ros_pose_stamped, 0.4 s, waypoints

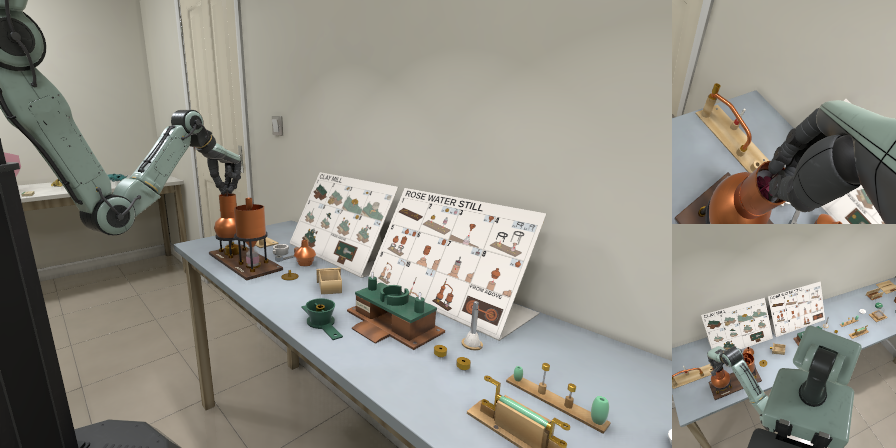R 320 492 245, 1 8 -100, 49 87 7, 0, tips 20 45 149, 31 65 150, 8 63 150, -13 51 67. Base. Camera 809 -779 486, -9 96 -27, 100 9 -1
pose: {position: {x: 0.3196, y: 0.4923, z: 0.2453}, orientation: {x: -0.256, y: -0.966, z: -0.039, w: 0.003}}
gripper: {position: 0.0003}
thumb: {thumb_x: 0.0195, thumb_y: 0.0447, thumb_z: 0.1485}
index: {index_x: 0.0306, index_y: 0.0651, index_z: 0.1500}
middle: {middle_x: 0.0084, middle_y: 0.0629, middle_z: 0.1496}
ring: {ring_x: -0.0135, ring_y: 0.0512, ring_z: 0.0675}
base: {forward: 0.0000, left: 0.0000, turn_left: 0.000}

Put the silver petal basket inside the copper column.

pose: {position: {x: 0.3196, y: 0.4925, z: 0.2412}, orientation: {x: -0.256, y: -0.966, z: -0.039, w: 0.003}}
gripper: {position: 0.0000}
thumb: {thumb_x: 0.0196, thumb_y: 0.0514, thumb_z: 0.1465}
index: {index_x: 0.0302, index_y: 0.0608, index_z: 0.1487}
middle: {middle_x: 0.0081, middle_y: 0.0586, middle_z: 0.1476}
ring: {ring_x: -0.0134, ring_y: 0.0503, ring_z: 0.0683}
base: {forward: -0.0002, left: 0.0000, turn_left: 0.000}
